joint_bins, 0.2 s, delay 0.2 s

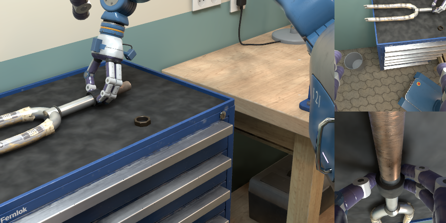R joints 143 43 79 -8 -53 -160, 597 -420 987, 23 37 -90, -71 70 11, 31, tips 0 -25 145, 12 22 147, -12 24 146. L joints 172 15 79 24 -72 26, 571 193 1335, 35 -57 -74, -83 -56 4, 126, tips 0 75 145, 12 -74 147, -12 -74 147. Torso joints 709. Camera 400 717 1474, 2 -91 -42, -100 -2 -2

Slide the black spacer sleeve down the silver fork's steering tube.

122 114 128 140 138 128 34 128 128 128 128 128 128 128 128 128 128 128 128 128 128 128 255 128 128 128 128 128 128 128 128 128 128
